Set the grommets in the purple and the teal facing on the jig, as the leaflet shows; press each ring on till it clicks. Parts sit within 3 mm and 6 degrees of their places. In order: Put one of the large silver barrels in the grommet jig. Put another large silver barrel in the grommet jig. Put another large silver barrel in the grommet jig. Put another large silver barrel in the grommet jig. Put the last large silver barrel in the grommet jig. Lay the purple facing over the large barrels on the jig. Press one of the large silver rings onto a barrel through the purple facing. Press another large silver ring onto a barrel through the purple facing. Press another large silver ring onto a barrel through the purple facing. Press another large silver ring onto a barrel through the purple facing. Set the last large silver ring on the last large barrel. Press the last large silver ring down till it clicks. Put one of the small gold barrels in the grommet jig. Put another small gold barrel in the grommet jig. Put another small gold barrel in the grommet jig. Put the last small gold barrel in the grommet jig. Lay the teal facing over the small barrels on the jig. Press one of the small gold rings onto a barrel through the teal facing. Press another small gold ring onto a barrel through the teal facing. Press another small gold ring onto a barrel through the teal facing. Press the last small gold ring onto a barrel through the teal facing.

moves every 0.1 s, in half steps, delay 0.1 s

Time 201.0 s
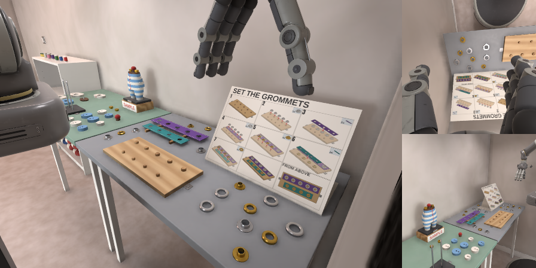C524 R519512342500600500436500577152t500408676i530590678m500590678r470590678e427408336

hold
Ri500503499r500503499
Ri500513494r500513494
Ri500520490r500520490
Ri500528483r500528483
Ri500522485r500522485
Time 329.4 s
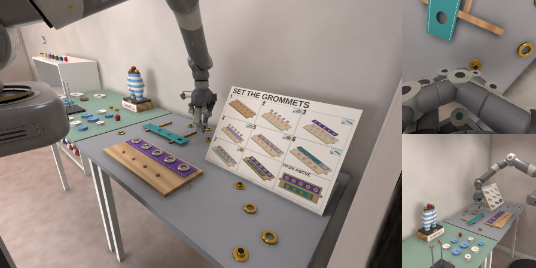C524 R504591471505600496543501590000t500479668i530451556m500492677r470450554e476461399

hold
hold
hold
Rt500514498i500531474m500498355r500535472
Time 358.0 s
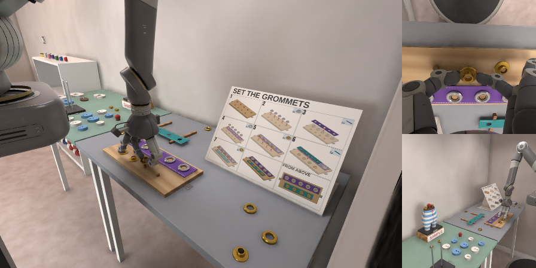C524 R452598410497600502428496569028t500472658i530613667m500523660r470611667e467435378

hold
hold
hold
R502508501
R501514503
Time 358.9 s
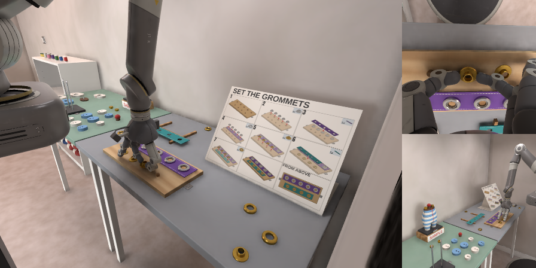C524 R451602411496600503428496570028t500472658i530614666m500523660r470612667e470439381

Rr500502499
hold
Rm500498499r500501499
hold
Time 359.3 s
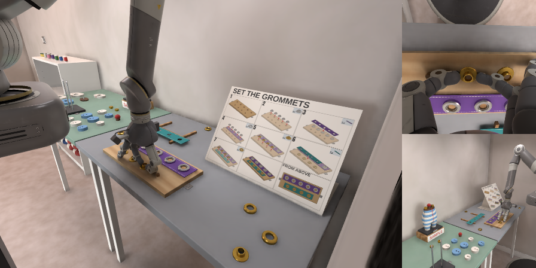C524 R452604411497600503428496570028t500472658i530616664m500523660r470614665e471441382

Ri500502498
Rt500501500i500501499m500499500
R500500500t500499500i500501500m500501500r500500501
R500498500t500497500m500502500
R500496500t500496500m500504500
R500488500t500497500i500503498m500504500r500501499
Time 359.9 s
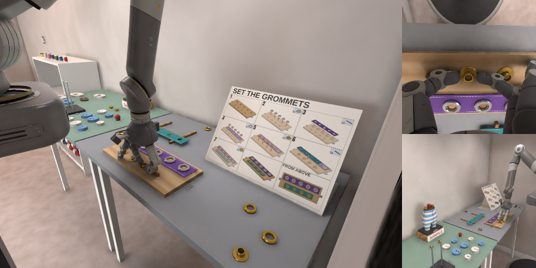C524 R451603411497600503428496570029t500471658i530615665m500524660r470616665e471441382

R503480499t500499500i500506496r500505496
R512468486500502500500i500506495m500502500
R527462469500504500500i500505496
R546472448500506500500i500504497r500505496
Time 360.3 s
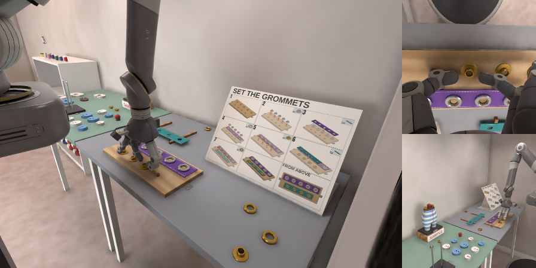C524 R453599410497600503429496570036t500469658i530621661m500528660r470618663e468436379

R561490431498508499500r500505495
R567500423498508499500i500502498
R570500423498508499500r500504496
R571500421498508499500i500502498r500503497
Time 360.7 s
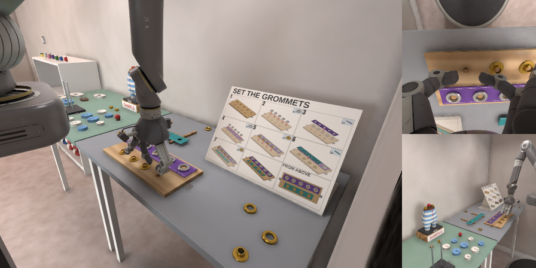C524 R467595394497600502433497574036t500469658i530623659m500528660r470620661e469431361

R570500423498508499500i500503497r500503497
R570500423498510499500
R570498423499510497500r500503497
R570498423499508497500r500506495
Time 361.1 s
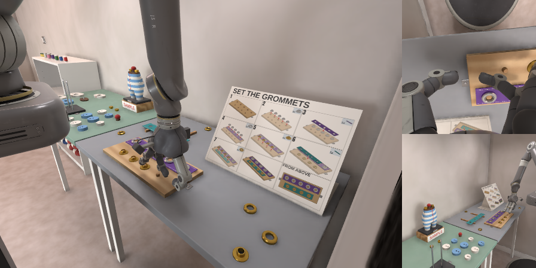C524 R483595376498600502438497579036t500469658i530622659m500528660r470618662e471433342

R570500423498508499500e501518415
R571500421498508499500e499520418
R571500421498508499500r500503497e496520431
R570500423498510499500e497520438
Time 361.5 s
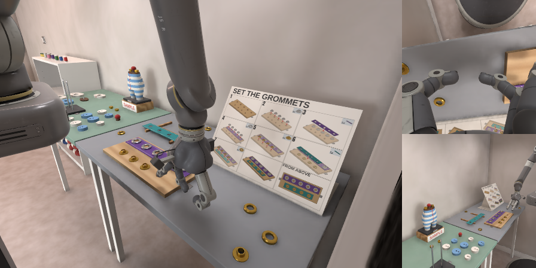C524 R496595361499600502443498582036t500469658i530622659m500528660r470623658e471436328

R569500424498510499500r500501499e496522442
R569500424498508499500r500503497e495524449
R566502425498508499500e498526455
R560510433498508496500e503528463
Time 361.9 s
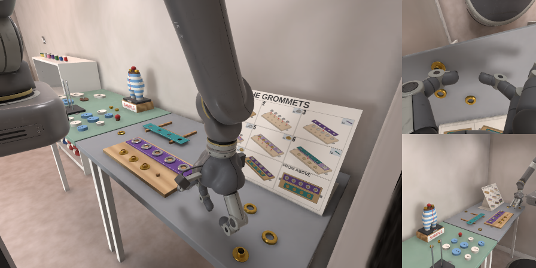C524 R514595342499600501449499586036t500469658i530622659m500528660r470622659e470443311

R548518445498506496500e509530473
R531522467498504499500e512526486
R513520485
R504512498498502499500
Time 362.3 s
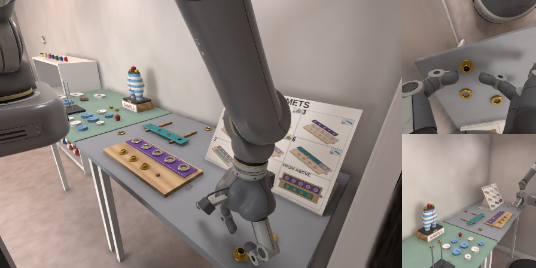C524 R522599332499600500452499588036t500469658i530622659m500528660r470622659e471449307

hold
hold
R500500500
hold
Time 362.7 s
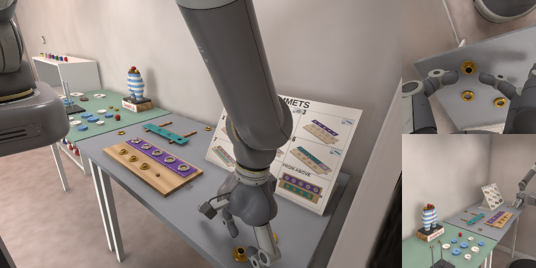C524 R523600332500600500453500588036t500469658i530622659m500528660r470622659e473450307

R500508500
R498518499
R498526499
R500530500
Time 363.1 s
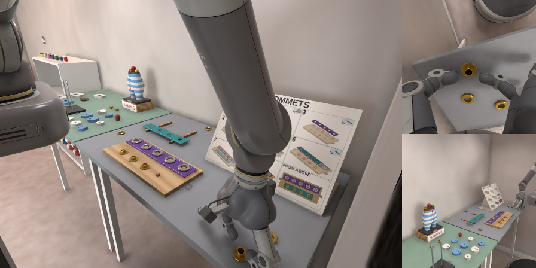C524 R523603331500600500453500588036t500469658i530622659m500528660r470622659e474451307

R501524503
R500516500
hold
R498502499
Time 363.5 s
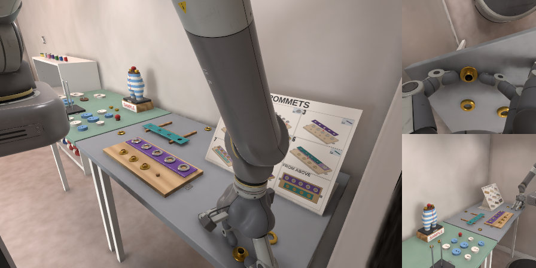C524 R523608331500600500453500588036t500469658i530622659m500528660r470622659e476454308

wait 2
Rt500505500i500502498m500496500r500503497
hold
Rm500496500
Rt500503500m500496500
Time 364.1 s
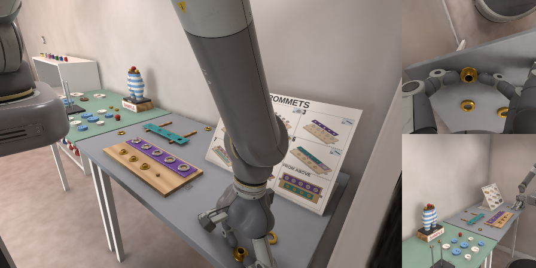C524 R523608331500600500453500588031t500472658i530622660m500526659r470622660e476454308

Rt500503500m500496500
Rt500499500m500499500r500502498
Ri500499500m500498499r500499500
Rt500501499i500498502m500496499r500498502
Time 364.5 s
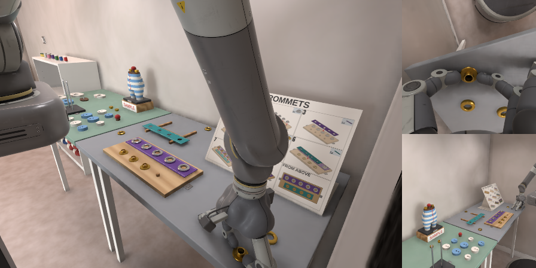C524 R523607331500600500453500588028t500473658i530621660m500524660r470621660e476454308

R500500500i500497502r500498502
R501496498m500497499r500498502
R501488498i500498501
R500480500
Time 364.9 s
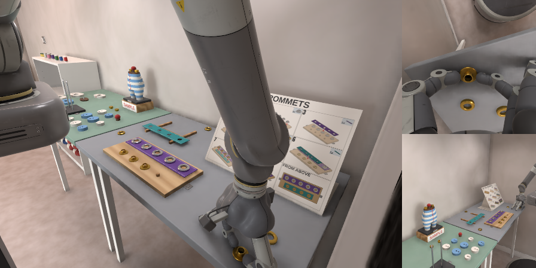C524 R523607331499600500453500588028t500472658i530616665m500523660r470618663e476454307

R498468503r500499501
R492452509500498500500
R479450525500494500500
R458466549502492501500
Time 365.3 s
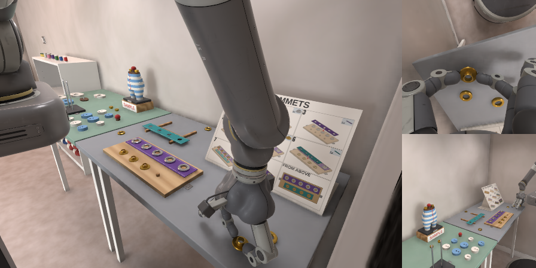C524 R521598333500600500452500588028t500472658i530611668m500523660r470616664e472449308

R444484569502490501500
R438496575502490501500e499474541
R435500576502490501500e502478545
R434500575502490501500e505480551
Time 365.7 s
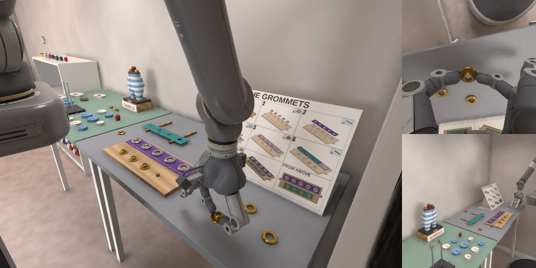C524 R507595350500600501445499583028t500472658i530611668m500523660r470616664e470440319

R434500575501490503500e506480557
R434500578501490503500e506484561
R434500578502490501500e505486563
R435500576502490501500e505486568
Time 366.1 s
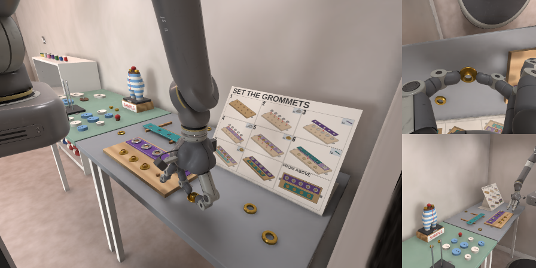C524 R494595365499600501439498580028t500472658i530611668m500523660r470617664e471436329

R434500575502490501500
R434500575502490501500
R435500576501490503500
R434502575501490503500
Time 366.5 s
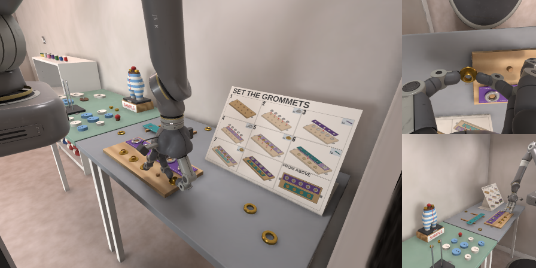C524 R479595381498600502434498575028t500472658i530611668m500523660r470617664e471433347

R439504569502492501500
R447508559502492501500e495506560
R462512545e503512543
R479514525501496503500e506512534
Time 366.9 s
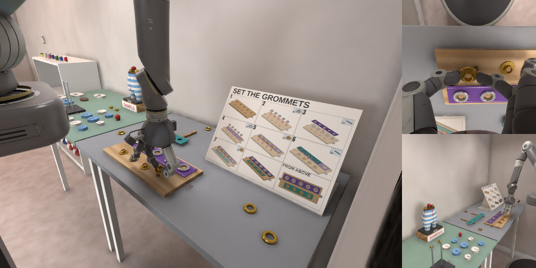C524 R467596396498600502429497570028t500472658i530611668m500523660r470617664e470433363

R490512510e504508521
Re502504508
hold
hold
